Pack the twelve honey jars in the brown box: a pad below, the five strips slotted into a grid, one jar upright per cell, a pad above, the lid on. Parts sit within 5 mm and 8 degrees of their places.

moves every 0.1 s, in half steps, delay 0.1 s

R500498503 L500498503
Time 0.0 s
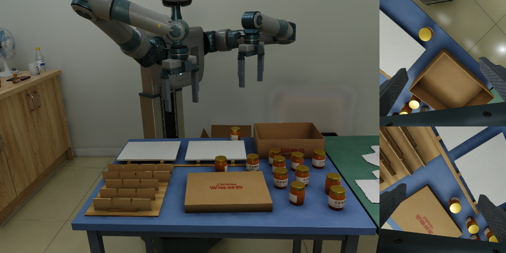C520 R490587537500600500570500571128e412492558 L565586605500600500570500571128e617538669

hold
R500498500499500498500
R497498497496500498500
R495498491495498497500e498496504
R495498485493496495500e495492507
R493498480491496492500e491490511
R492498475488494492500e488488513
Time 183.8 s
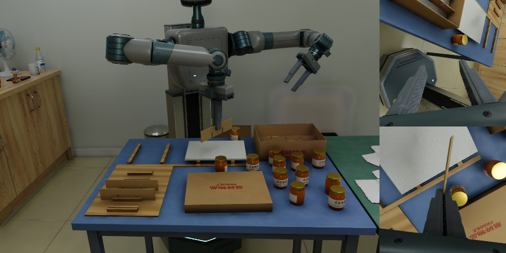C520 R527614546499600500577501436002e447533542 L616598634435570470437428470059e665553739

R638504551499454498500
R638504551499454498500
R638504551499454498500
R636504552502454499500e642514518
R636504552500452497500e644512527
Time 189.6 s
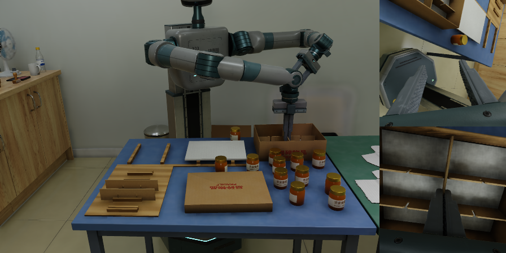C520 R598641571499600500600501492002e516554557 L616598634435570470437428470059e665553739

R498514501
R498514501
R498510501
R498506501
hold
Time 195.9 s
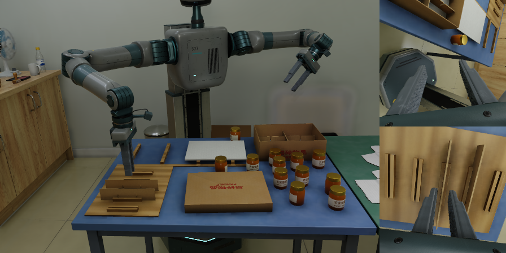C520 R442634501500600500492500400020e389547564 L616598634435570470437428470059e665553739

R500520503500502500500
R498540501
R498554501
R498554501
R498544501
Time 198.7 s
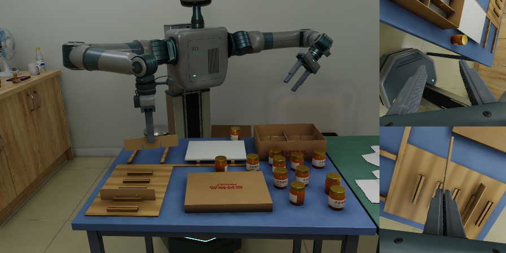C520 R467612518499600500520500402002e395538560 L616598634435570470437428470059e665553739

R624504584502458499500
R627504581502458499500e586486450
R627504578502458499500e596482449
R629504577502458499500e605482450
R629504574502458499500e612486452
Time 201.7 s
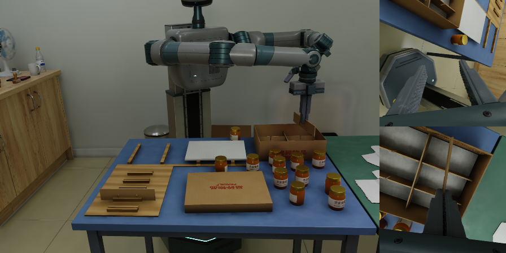C520 R615622571499600500599501514002e530546568 L616598634435570470437428470059e665553739

hold
hold
hold
R497514500
R497532500500502500500
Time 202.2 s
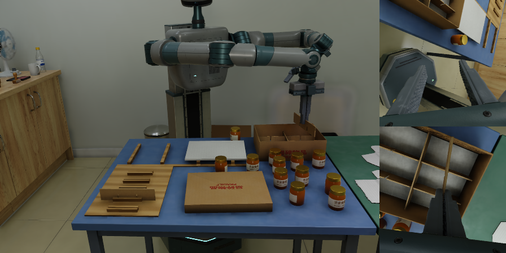C520 R615623570500600500599500514002e530546568 L616598634435570470437428470059e665553739

R497544500500514500500
R497544500500528500500
R497542500500534500500
R497544503500532500500
R497546503500522500500
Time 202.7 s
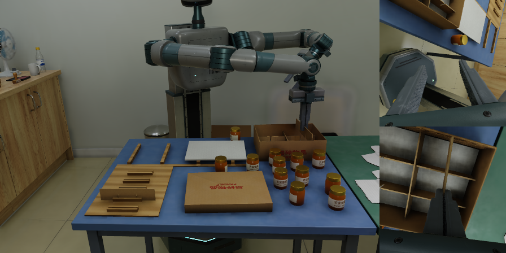C520 R615632570499600500600501499002e531551568 L616598634435570470437428470059e665553739

R497544503
R497530500
R498516501
hold
hold
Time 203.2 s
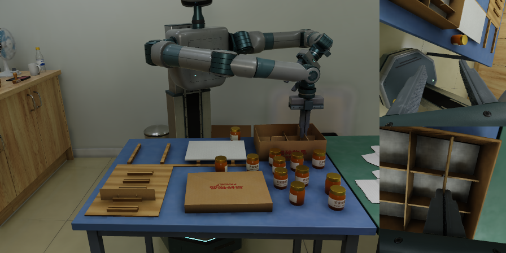C520 R615638570499600500600501494002e531555569 L616598634435570470437428470059e665553739

hold
hold
hold
R496498501
R493496501
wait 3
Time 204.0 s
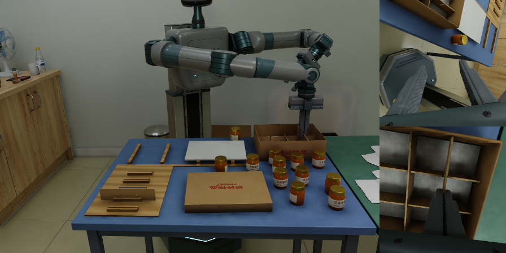C520 R614638570499600500600501494002e531555569 L616598634435570470437428470059e665553739

hold
R497500500
R496504501500502500500
R496508501
R496512501
R496512501
R496512501
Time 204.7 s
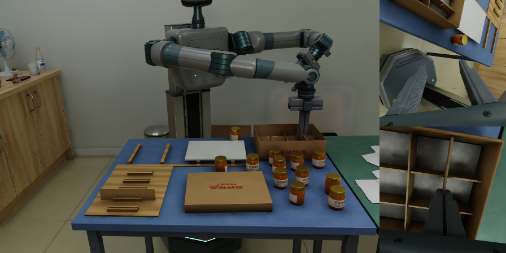C520 R614639570499600500600501493002e531556569 L616598634435570470437428470059e665553739

R494510502
R494510502
R496512501
R497512500
R498514501
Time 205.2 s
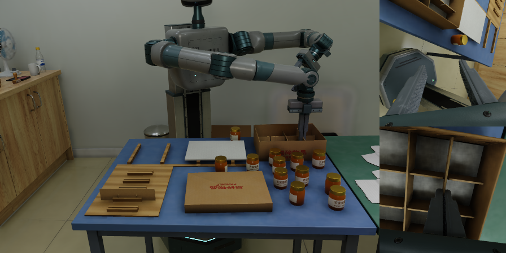C520 R614642570499600500600501493002e531557569 L616598634435570470437428470059e665553739

R498512501
R498512501
hold
hold
hold
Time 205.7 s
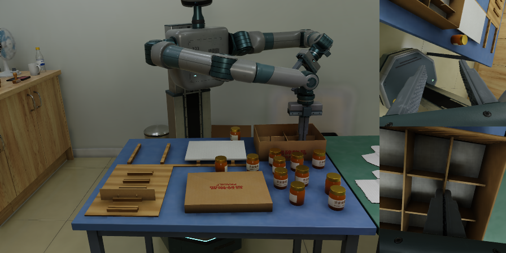C520 R614644570499600500600501493002e531559569 L616598634435570470437428470059e665553739

R497500503502500499512
hold
hold
hold
R498490501
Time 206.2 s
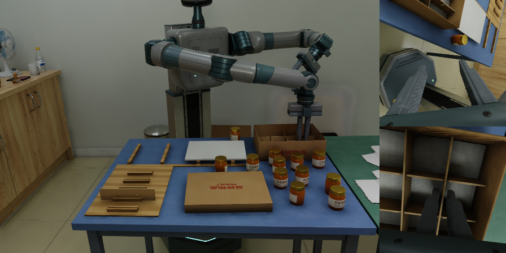C520 R614645570499600501600501493014e531559569 L616598634435570470437428470059e665553739

R498476501
R498448501
R498412501
R492382497499502498500
R475368490500506500500
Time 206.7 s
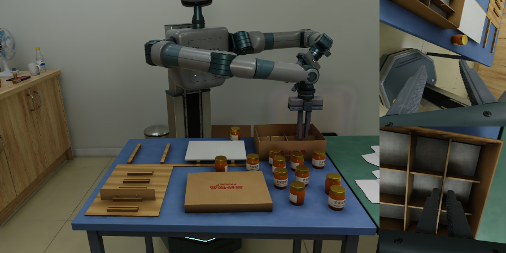C520 R614634570500600500600500493014e530552568 L616598634435570470437428470059e665553739

R449378478500514500500
R417410461500522500500
R386446447500530500500
R369474439500534500500e384470426
R360490435501536502500e375476431
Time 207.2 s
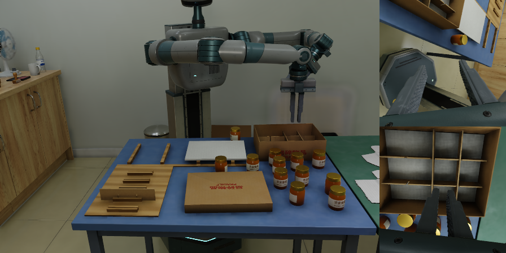C520 R599617563500600500598500478014e514540556 L616598634435570470437428470059e665553739

R360496435501536502500
R359500436501536502500
R359502436501536502500
R359502436501536502500
R359500434501536502500
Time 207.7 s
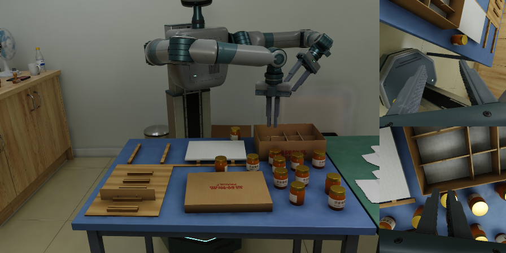C520 R572617549500600500589500455014e487537545 L616598634435570470437428470059e664553739

R359500434501536502503
R359500434500536500500e368492481
R359500436500536500500e371498487
R360500435500536500500e374494494
R359502436501536502500e374502500
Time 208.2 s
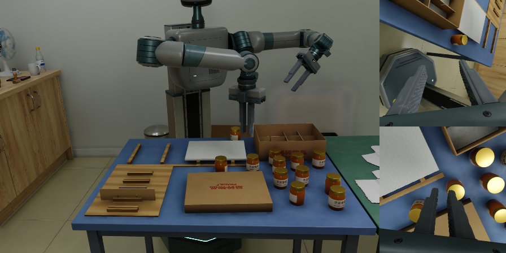C520 R544617536500600500575500434017e460536540 L616598634435570470437428471059e664553739

R360502435501536502500
R360500435501536502500
R360500435498536501500
R360500435498536501500
R359502436498536501500e392508524
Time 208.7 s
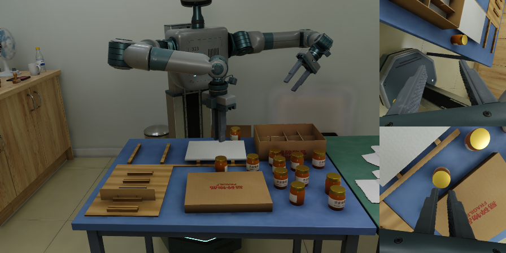C520 R517618523500600500557500418017e435538543 L616598634435570470437428470059e664554739

R360502435500536500500e401506526
R360502435500536500500e407504530
R360500435500536500500
R360500435498536501500
R360500435498536501500
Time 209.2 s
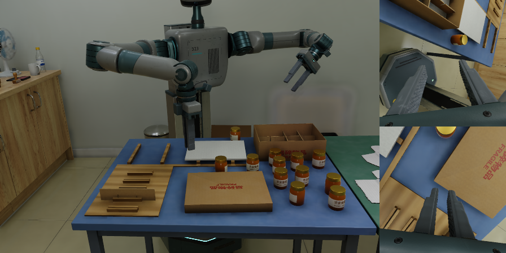C520 R490618510500600501535500406017e415539549 L616598634435570470437428470059e664554739

R360500435498536501500
R360500435500536500503
R360500435500536500500e447506530
R360504435500536500500
R360510435498536501500
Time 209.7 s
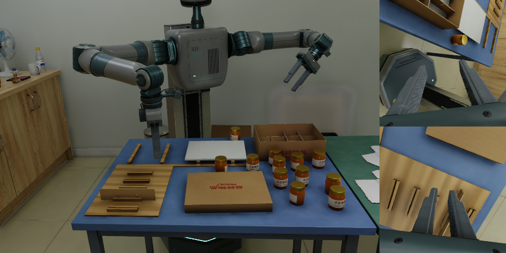C520 R463619496501600501511501401020e402541555 L616598634435570470437428470059e664554739

R370526440498534501500
R388556449500530503500
R417578461498522501500
R449580478498514501500
R475562490
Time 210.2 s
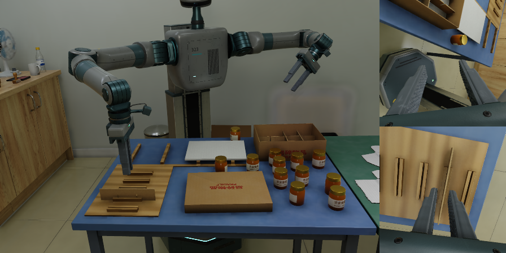C520 R442630486500600501492501400020e398547557 L616598634435570470437428470059e665554739

R490536498
hold
hold
hold
hold
hold
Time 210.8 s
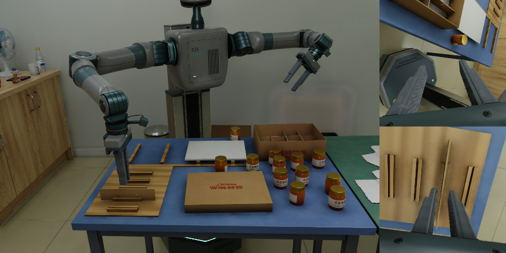C520 R441634486500600500491500400020e398549557 L616598634435570470437428470059e665554739

hold
R503498503
hold
hold
R501498502
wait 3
R498508501e509496495 Le500484497
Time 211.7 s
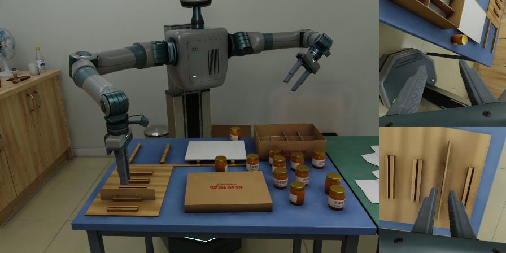C520 R442634486500600500491500400020e398549557 L616598634435570470437428470059e665554739

R498522501
R498540501
R500556503
R500554503
R500544503
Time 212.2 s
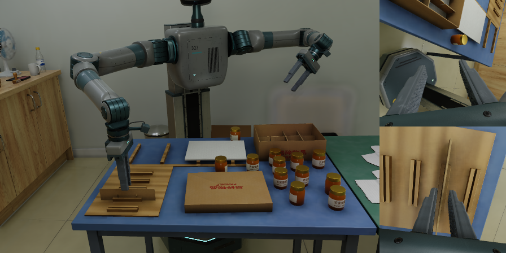C520 R441642486500600500491500400020e400551556 L616598634435570470437428470059e665552739

R500526503
hold
hold
R498500501500500500480
hold
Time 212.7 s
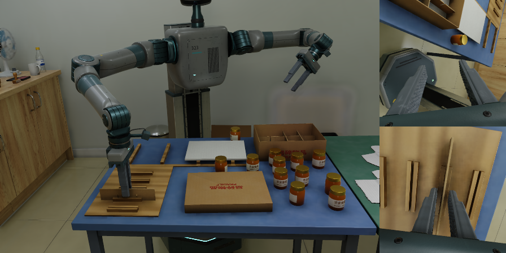C520 R441646486500600500491500400016e400552556 L616598634435570470437428470059e664552739

hold
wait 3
R500482503
R500462503
R500424500
R501392502
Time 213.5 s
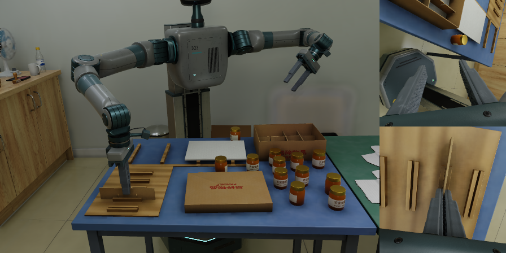C520 R441643486500600500491500400002e399551556 L616598634435570470437428470059e665552739

R503366503500498500500
R511358509500496500500e494442508
R536370524501486502500
R565392542501476502500
R594430561501466502500
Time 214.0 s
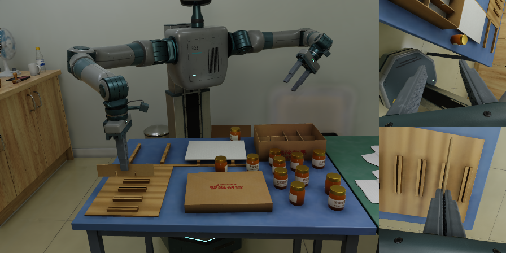C520 R444618487500600500495500400002e397541558 L616598634435570470437428470059e665553739

R614462571502458499500
R622486578502454499500
R624498581502454499500
R627502581502454499500e549488471
R627504581502454499500
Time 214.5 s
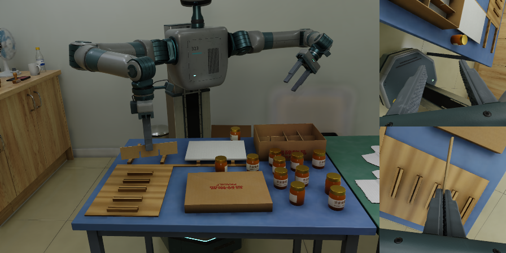C520 R467612501499600500523500403002e403538555 L616598634435570470437428470059e665553739

R627504581502452499500
R627506581502452499500
R627504581502452499500
R627504581502454499500e585492464
R627504581502454499500e594488465
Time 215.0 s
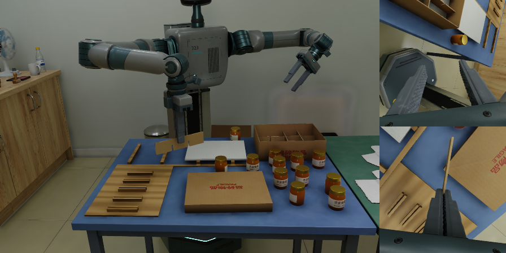C520 R492613517499600500553501415002e416536549 L616598634435570470437428470059e665552739

R626504579500454500500
R626504579500454500500
R624506581502452499500
R626506579500452497500
R626504579500454497500e619502480
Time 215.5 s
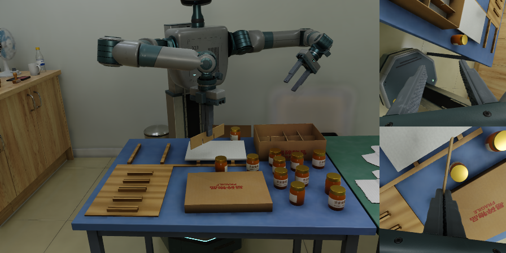C520 R517614532499600500577501436002e437535542 L616598634435570470437428470059e664552739

R627504581500454497500e626500484
R625504582500454500500e631498491
R624504581502452499500e634502496
R626504579500452500500e633506502
R624504578500454497500e634506509
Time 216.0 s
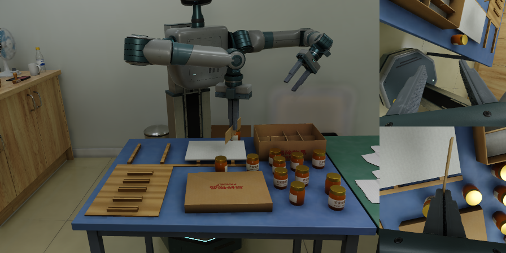C520 R543615548499600500593501464002e462535541 L616598634435570470437428470059e664552739

R626504579500454497500
R626506579500454497500
R624506581500454500500
R622510578500454500500
R615516573499458498500
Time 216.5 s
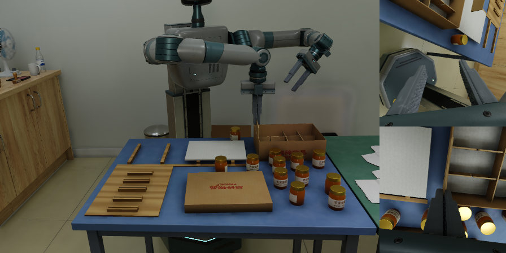C520 R568617564499600500600501495002e489537545 L616598634435570470437428470059e665552739

R588526557500466497500
R557532539500478497500
R527526519
hold
hold
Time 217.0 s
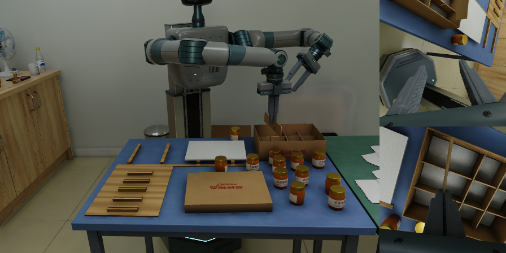C520 R583622573499600500599501514002e502541550 L616598634435570470437428470059e665552739

hold
hold
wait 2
R494498500
hold
R494498500
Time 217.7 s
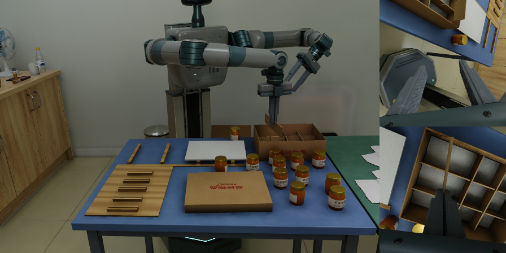C520 R583622573500600500599500514002e502541550 L616598634435570470437428470059e665552739

hold
hold
R496514501
R494530500500502500500
R494542500500516500500
R496542498500528500500e507520502
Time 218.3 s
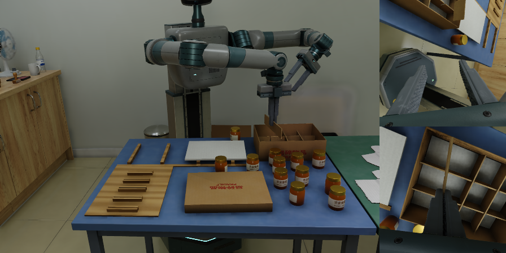C520 R582625573499600500599501514002e502544549 L616598634435570470437428470059e665552739

R497542500500534500500
R497544503500530500500
R497544503500520500500
R498542501
R497530500
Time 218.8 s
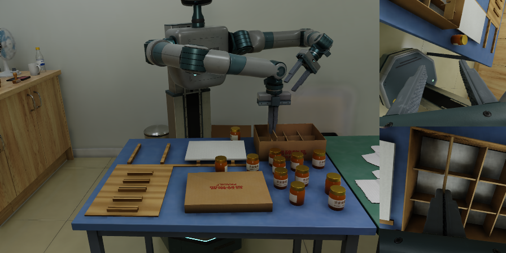C520 R582634573499600501600501495002e503548550 L616598634435570470437428470059e665552739

R497516500499502498500
R498506501
hold
hold
hold
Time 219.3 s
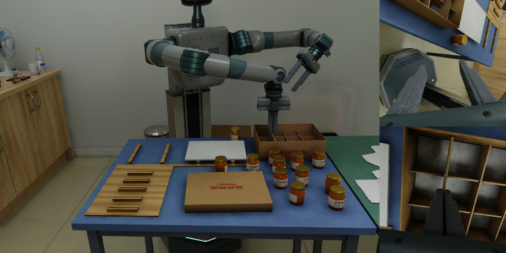C520 R582637572500600500600501494002e503549550 L616598634435570470437428470059e665552739

R498500501
R497504503
R497508503
R497512503
R496512501
R496512501
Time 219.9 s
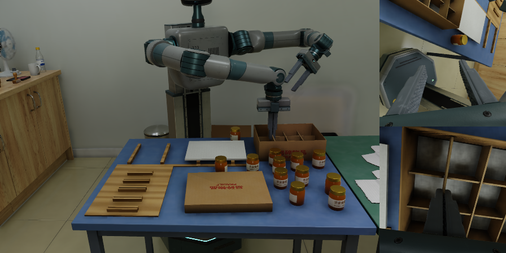C520 R582639573500600500600500494002e503550550 L616598634435570470437428470059e665552739

R494510500
R496514501
R497514500
R498514501
R497514503
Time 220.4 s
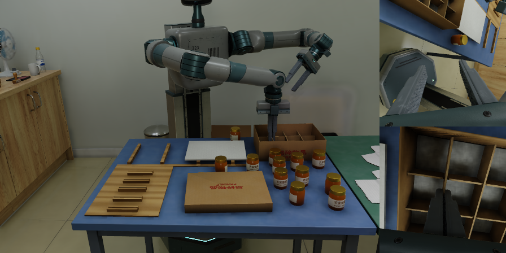C520 R582642572500600500600500494002e503552550 L616598634435570470437428470059e665552739

R497514503
R498512501
hold
hold
hold
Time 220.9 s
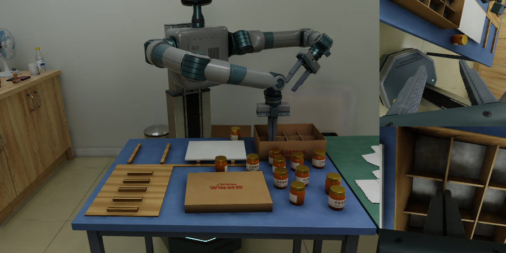C520 R582644573499600500600501494002e503554550 L616598634435570470437428470059e665552739

R498500501500500500512
hold
hold
hold
R497492500 L495498497
R497476500 L489504483500502494500
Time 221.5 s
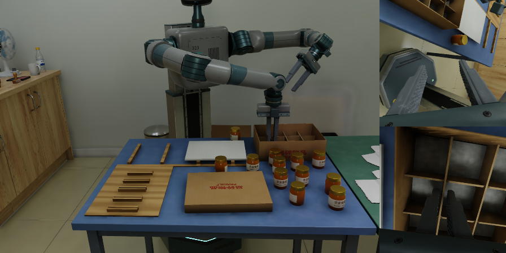C520 R582645573499600500600501494014e504554550 L616598634435570470437428470059e665552739

R497452500 L480512462501504489500
R498418501 L466522429502508480500
R493390498 L457530403501512473500
R482372497 L448536384500514469500e534416321
R458374494 L446538375501514467500e522412300
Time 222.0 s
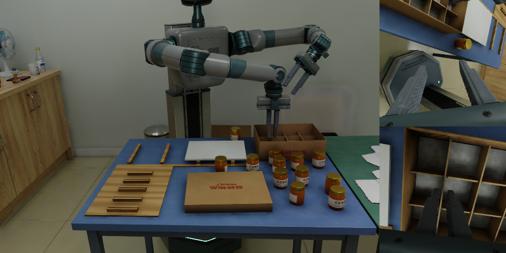C520 R582632572499600500600501494014e501544549 L611602623441576474428436473059e670542719

R424396491 L443538372501516467500e507414292
R392424487 L443538372501516467500
R369452485 L442538371501516467500
R358470482e368478468 L444538369503516466500
R354478483e366480475 L445538371503518466500
